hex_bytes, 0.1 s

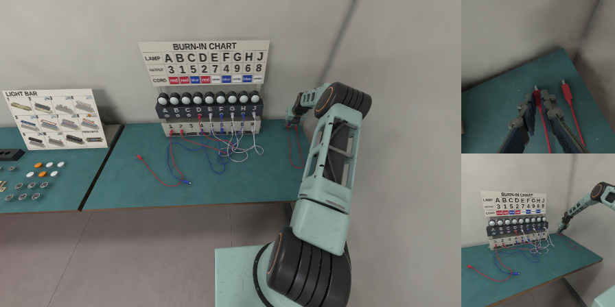R 341 672 791, 6 87 49, 99 0 -12, 11. Camera 708, 0 77 64, 100 0 0

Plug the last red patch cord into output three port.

80A7E2729800800800F5C
